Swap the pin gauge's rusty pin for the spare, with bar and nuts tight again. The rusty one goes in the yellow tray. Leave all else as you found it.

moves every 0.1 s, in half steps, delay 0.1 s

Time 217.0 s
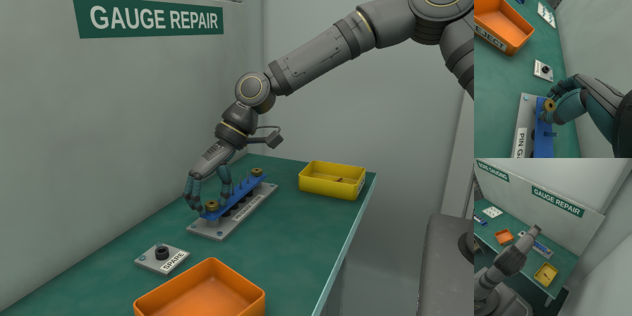C520 R486574385501600502416502446030t513518605i520560605m505561605e578494391

R500500504497368501500
R501502503498370499500
R502502501498398499500
R503502499498440499500
hold
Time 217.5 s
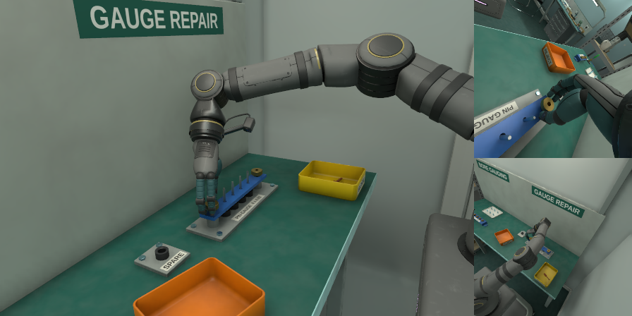C520 R486573386500600500491500400030t513518605i520561605m505561605e563516398

hold
hold
R500498500501500498500t500501500i500499500
Rt500506500i500495500m500495500
R500498500500502500500
Ri500495500m500495500
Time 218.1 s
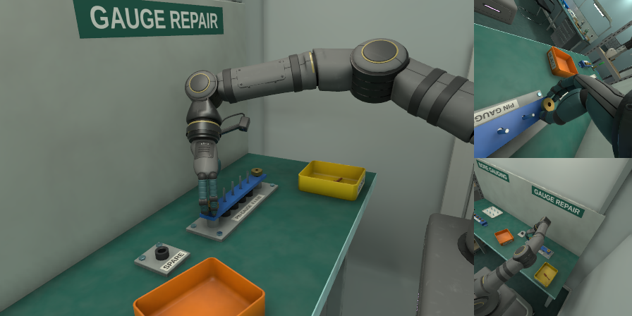C520 R486573385500600500496500400030t513518605i520561605m505561605e560518397

R500500500500510500500t501505498i500498499m500499499
R500500500500546500500t502517495i499494498m500495498
R500498500500588500500t502522492i499491497m500493496
R503498499500618500500t503526490i498489496m500491496
R501498498500628500500t504530487i498486495m499489495
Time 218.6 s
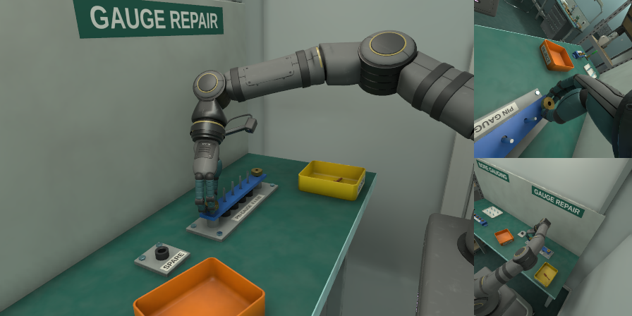C520 R486574386500600500473500404019t512523604i520555605m505554604e566513399

R502498496499632502500t506532484i498484494m499488494
R502498496499632502500t507533483i498484494
R500500496500626500500t508530486i497486495m500490496
R500500496500620500500t508524490i497490497m500492497
R499498497502608501500t509519493i498492497m501494498e480436361
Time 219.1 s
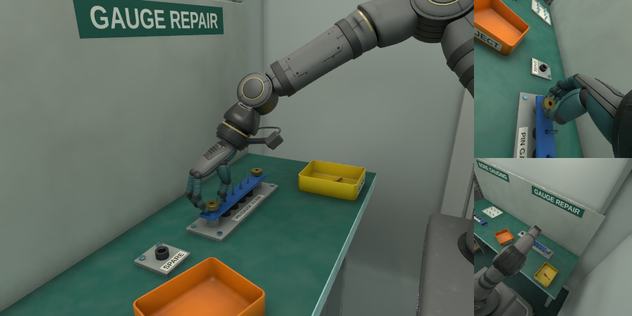C520 R486574386501600500405501469016t508525603i521554604m504554603e579491388

R499498497501598503500t509516495i499493498m501496499
R499498497501588503500t507513496i499493498m501497499e473478387
R497498496499586502500m500496499
R497498496500590500500t505514496i498492498m500495498
R495496497502596501500t506521493i498488497m500491497
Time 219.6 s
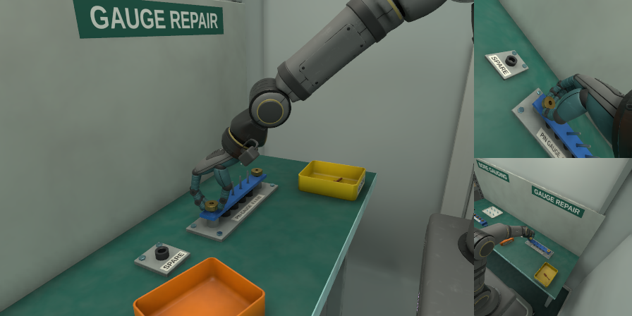C520 R486574386501600499409501542018t511525603i520556605m505555604e573482361

R495496497504606500500t507528487i498483494m500487494
R494496499504618500500t507530486i498483494
R494498499504626500500t507528487i497484494m499489495
R494496499503630499500t507526488i497486495m499491496
R496498500503632499500t507524490i498489496m499493497e417570486
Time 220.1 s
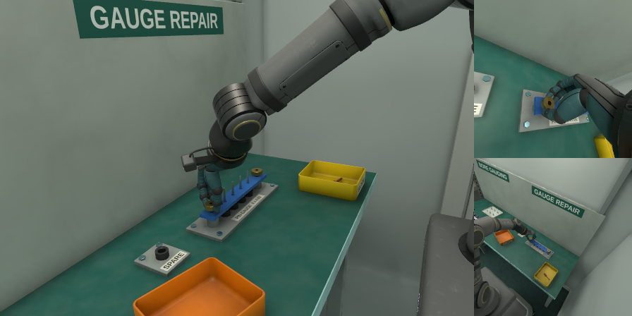C520 R486574386500600499469501595017t511525604i520555605m505553603e563487348

R496498500503632499500t507520493i499490497m500495498
R497498501502632501500t507518494i498491497m500496498
R497498501500630500500t507516495i498492498m501496499
R497498501501596498500t506515495i498492498m501496499
R499498502499552497500t506516495
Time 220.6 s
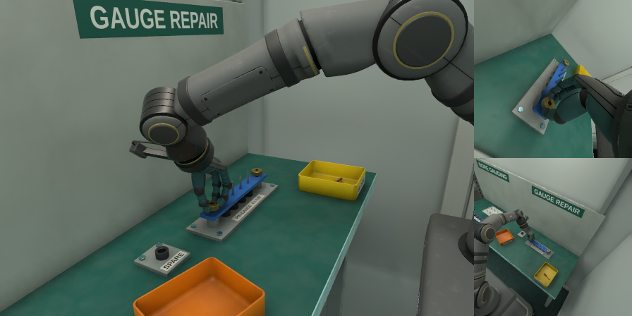C520 R486574385499600500555500584018t512524604i520555605m504554603e546504348

Rt506518494i499490497m500494498
R499498502500504500500t506522492i499487496m500492497
R498498504t505523491m500491496
Rt505525490i498484495m500490496
Rt504521493i498487496m500491497
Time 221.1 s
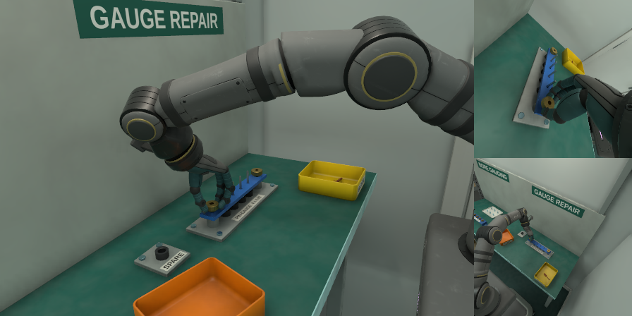C520 R486574385500600500579500561017t513525604i521556605m505554604e542510350

Rt502509498i499495499m500496499
R498498504500494500500t501500500i500501500m500501500
R498498504500462500500t500499500i500502500m500502500
R498498504500420500500t501499500i500502500m500502500
R499496502500386500500t501499500i500503500m500502500
R500496500500370500500t501498500m500502500
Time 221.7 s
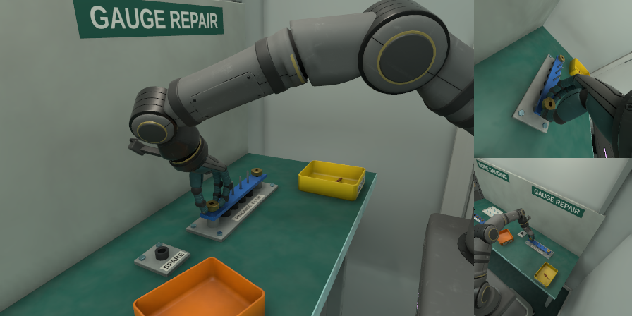C520 R486574386500600500566500575022t512522604i521558605m505556604e545506348

R500498500500366500500t500498499m500502499
R503500499500368500500m500501500
R501500498500368500500
R503500499500370500500t500499500
R501500498500378500500
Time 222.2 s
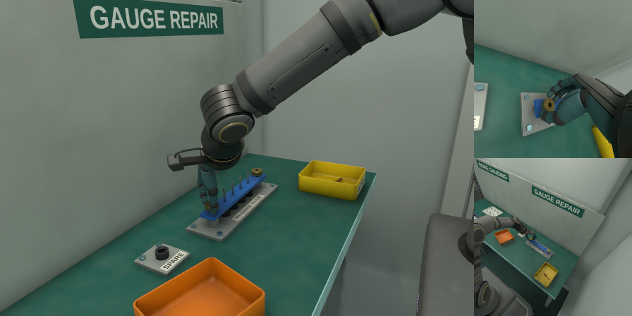C520 R486574386501600500463500593027t513520603i521560605m505558604e562487347

R501500498499388502500m500501501
R500500500497398501500t500499501m500502501
R500500504499408502500
R499498506499414502500
R498498504499416502500e528518607
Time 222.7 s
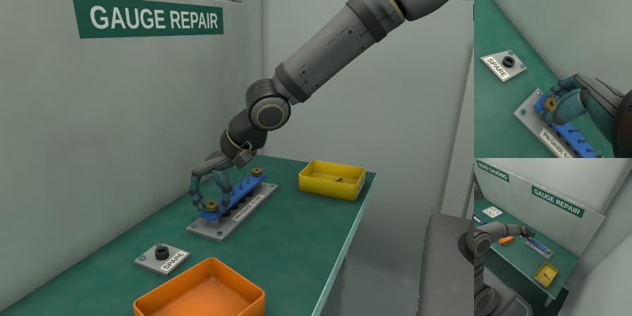C520 R486574385501600500407501537029t513518604i521560605m505560605e573482360

R496498503497408501500
R496496500497398501500i499501500
R496494503495386502500
R496492503495376502500
R498494504495372502500
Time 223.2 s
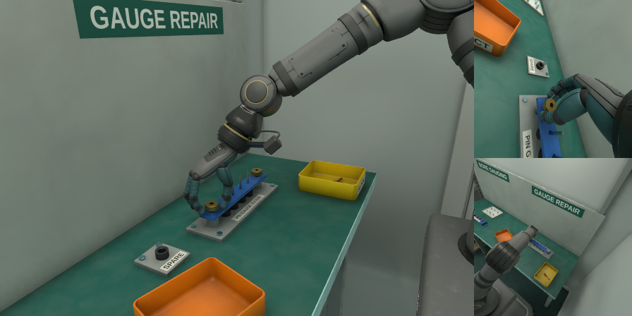C520 R486574385501600502407502464030t513518605i520561605m505560605e578490386

R500496504497370501500
R501500503497368501500
R501502503498368499500
R502502501498396499500
R503502499498440499500
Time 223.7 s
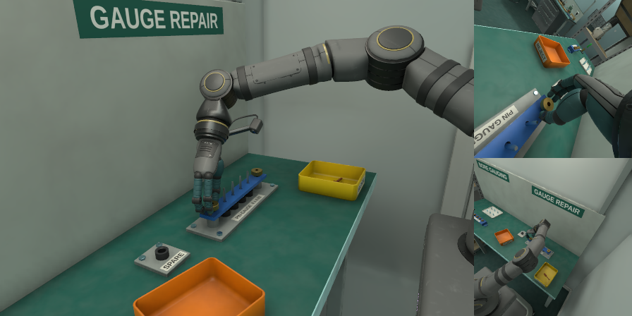C520 R486573386500600500479500402030t513518605i520561605m505560605e567513400

hold
hold
hold
Rt500501500m501499500
Rt500505500i500496500m501495500
R500498500500502500500
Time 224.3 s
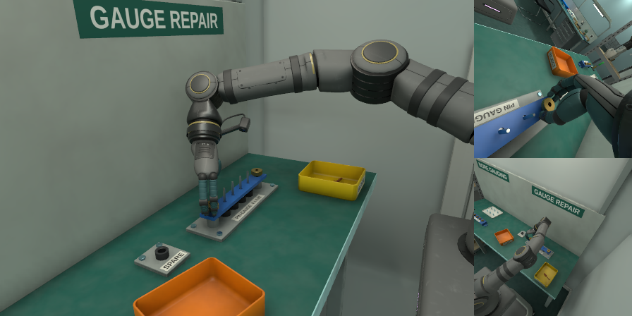C520 R486574386500600500496500400030t513518605i520561605m505560605e560519397

Rt500505500i500496500m500496500
R500498500500510500500t500504499i500499500m500498499
R500500500500546500500t501521493i499492498m499491496
R500500500500588500500t504535483i498484494m499484492
R501498498500618500500t505538480i498482493m499483492
